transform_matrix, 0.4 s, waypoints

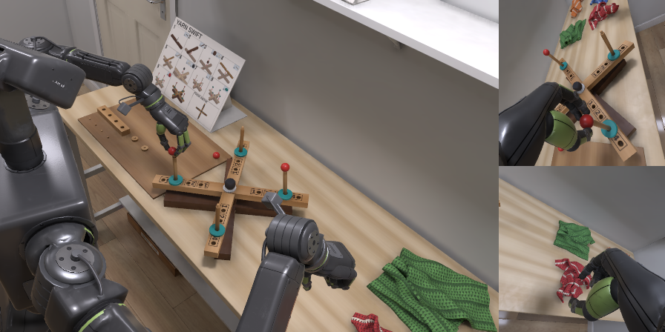R 460 -342 320, -1 0 -100, 100 -4 -1, 22, tips 15 21 124, 15 73 125, 7 44 74, -9 40 66, -21 39 59. L 373 252 202, 1 0 -100, -68 73 0, 18, tips 14 -29 124, 24 -63 125, 7 -62 124, -10 -43 56, -22 -42 51. Base. Camera 74 -659 1023, 39 63 -67, 89 -45 9
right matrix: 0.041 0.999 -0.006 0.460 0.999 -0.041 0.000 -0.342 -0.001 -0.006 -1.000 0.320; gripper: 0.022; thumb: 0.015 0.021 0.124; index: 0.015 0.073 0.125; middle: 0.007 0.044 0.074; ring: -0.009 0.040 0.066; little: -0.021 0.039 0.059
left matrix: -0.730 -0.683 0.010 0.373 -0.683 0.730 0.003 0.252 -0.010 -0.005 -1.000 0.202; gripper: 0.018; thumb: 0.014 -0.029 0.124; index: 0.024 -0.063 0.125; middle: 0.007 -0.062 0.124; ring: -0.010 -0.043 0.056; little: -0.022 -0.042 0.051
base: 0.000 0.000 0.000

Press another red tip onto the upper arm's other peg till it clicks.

right matrix: 0.040 0.999 -0.007 0.460 0.999 -0.040 0.001 -0.342 0.000 -0.007 -1.000 0.319; thumb: 0.016 0.022 0.124; little: -0.022 0.039 0.059
left matrix: -0.730 -0.683 0.008 0.377 -0.683 0.730 0.004 0.250 -0.009 -0.003 -1.000 0.200; gripper: 0.003; thumb: 0.016 -0.040 0.121; index: 0.023 -0.056 0.123; middle: 0.007 -0.060 0.124; ring: -0.010 -0.043 0.055; little: -0.021 -0.042 0.051
